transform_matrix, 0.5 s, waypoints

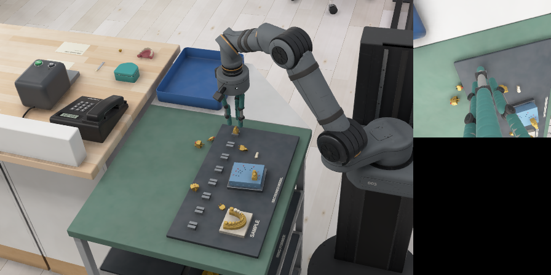R -17 -480 69, 0 0 -100, -48 88 0, 28. Base. Camera 1315 -8 1255, -69 -30 -66, -33 94 -9
matrix: -0.878 -0.478 -0.001 -0.017 -0.478 0.878 -0.004 -0.480 0.003 -0.003 -1.000 0.069; gripper: 0.028
base: 0.000 0.000 0.000

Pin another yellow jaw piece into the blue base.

matrix: -0.897 -0.442 0.001 -0.017 -0.442 0.897 0.000 -0.479 -0.001 -0.001 -1.000 0.040
